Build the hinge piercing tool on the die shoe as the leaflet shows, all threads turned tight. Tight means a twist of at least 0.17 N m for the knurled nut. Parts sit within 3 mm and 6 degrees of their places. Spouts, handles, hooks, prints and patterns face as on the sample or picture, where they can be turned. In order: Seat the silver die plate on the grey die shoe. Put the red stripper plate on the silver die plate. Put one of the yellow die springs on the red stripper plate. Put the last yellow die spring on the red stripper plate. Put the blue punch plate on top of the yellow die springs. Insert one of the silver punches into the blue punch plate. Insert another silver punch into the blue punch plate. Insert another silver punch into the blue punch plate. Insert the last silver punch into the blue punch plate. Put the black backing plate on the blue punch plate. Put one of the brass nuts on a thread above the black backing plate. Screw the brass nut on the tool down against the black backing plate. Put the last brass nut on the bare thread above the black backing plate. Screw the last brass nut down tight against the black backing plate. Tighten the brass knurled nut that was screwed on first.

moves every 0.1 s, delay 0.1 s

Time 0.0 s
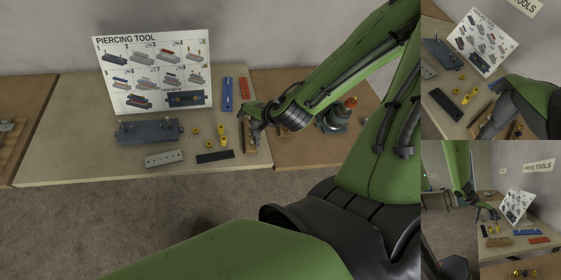C560 R532631341500600500463500593096t515488623i521606624m504606625r487607622e581521322

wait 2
Ri501500500r500489501
Ri502500500m501500500r500458494
Ri502500500m502500500r502437467
Rm502500500r503450447
Rr502478458
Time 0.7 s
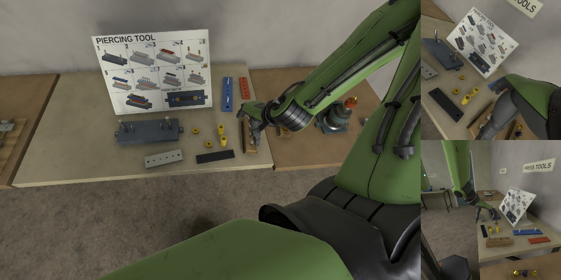C560 R532631341500600500463500593096t515488623i523605624m505606625r488562613e581521322

Rr501496480
Rr500499493
Rr500500494
Rr500501496 B500500503
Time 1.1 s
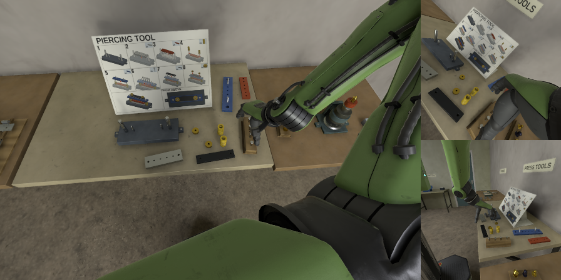C560 R532631341500600500463500593096t515488623i523606624m506606625r490539570e581521322

B498500510
B497500522
B495500533
R498499500 B494500543
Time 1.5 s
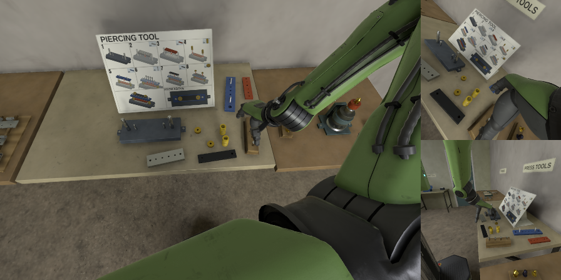C560 R531631341500600500463500593096t515488623i523606624m506606625r490540566e581521322

B492500552
B491500560
B490499567
B490499573
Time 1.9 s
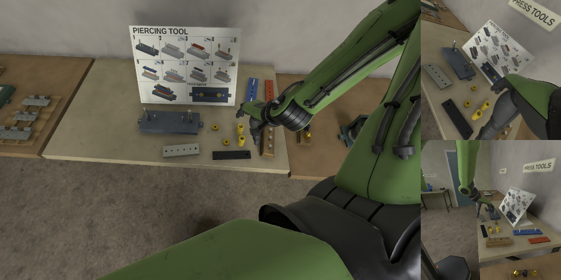C560 R531631341500600500463500593096t515488623i523606624m506606625r490540566e580521323

B489499577
R499500500 B488499579
B488499581
B488499582
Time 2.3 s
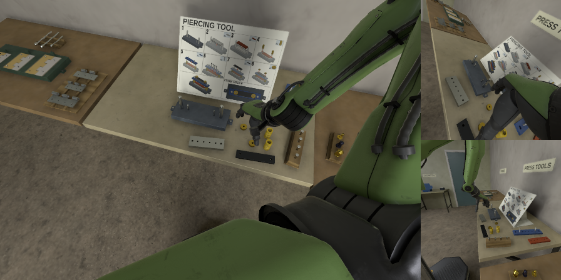C560 R531631341500600500463500593096t515488623i523606624m506606625r490540566e580521323

B488499581
B489499577
B490499573
B490499568
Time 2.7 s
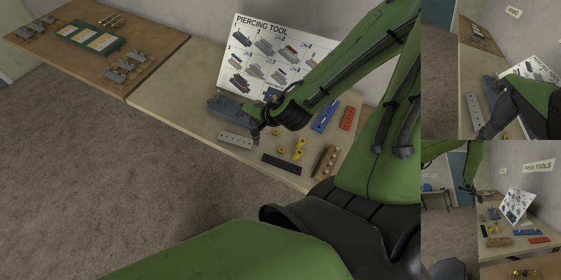C560 R531631341500600500463500593096t515488623i523606624m506606625r490540566e580521323

B491499561
B492499552
B494499543
R501500500 B495500533
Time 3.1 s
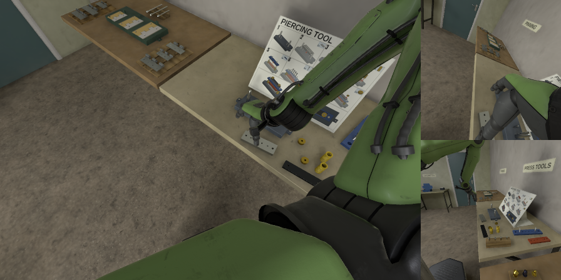C560 R531631341500600500463500593096t515488623i523606624m506606625r490540566e579521324

B497500523
R501500500 B498500513
R501500500
hold
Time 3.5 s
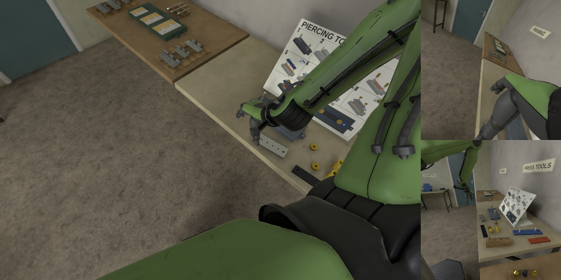C560 R531631341500600500463500593096t515488623i523606624m506606625r490540566e581521323

hold
hold
hold
R505504501499499501500t500508501i500489501m500492500
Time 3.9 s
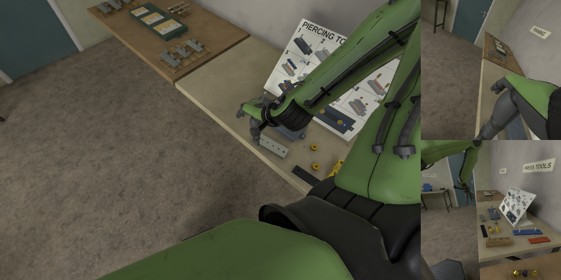C560 R532631341500600500463500593096t515488623i523606624m506606625r490540566e581521322

R511508502499499502500t500512501i500485501m500488500
R519511502500501504500t500512501i501487500m500488500
R525512501502503505500t500512500i501491500m500488500
R527513498504507506500t500506500m500495500
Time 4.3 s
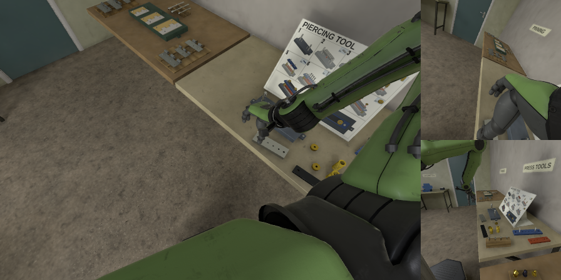C560 R537634342496600499463499593077t515500624i524590625m506594625r490540566e592527317

R526512496506511506500t500505500m500495500
R523512496507514505500t500504500i499498500m500498500
R520513497508516504500t501516500i499493500m500493500r500500498
R518515498507518503500t500503500i500499500m500498500r500500499
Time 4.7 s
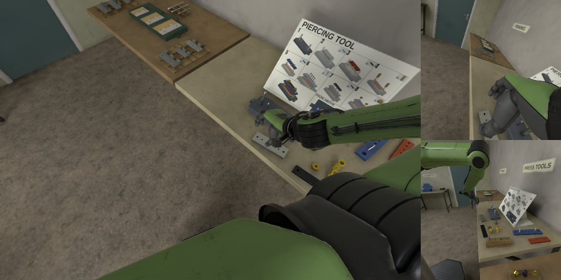C560 R547640341489599510479488597064t515508624i524586626m506588625r490540566e613549294

R515516500505519502500t500498500i500501500r500500501
R512517502503519501500r500500501
R508517505501520501500t500496500i500502500
R504518507499520500500
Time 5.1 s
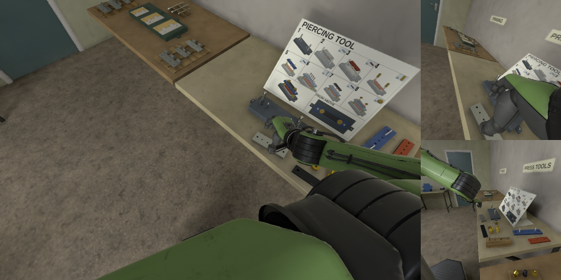C560 R554647342491598519511482598061t515509625i523585626m506586625r490540566e613587264

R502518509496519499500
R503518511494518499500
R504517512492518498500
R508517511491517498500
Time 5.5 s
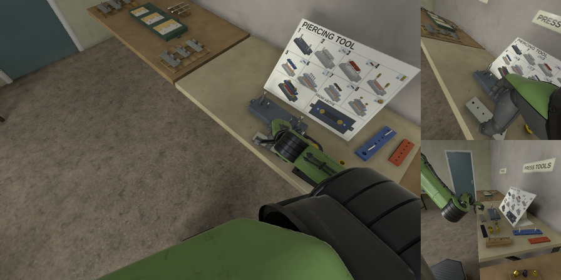C560 R556655346497599512537490592062t515508625i524586626m506586625r490540566e596610260

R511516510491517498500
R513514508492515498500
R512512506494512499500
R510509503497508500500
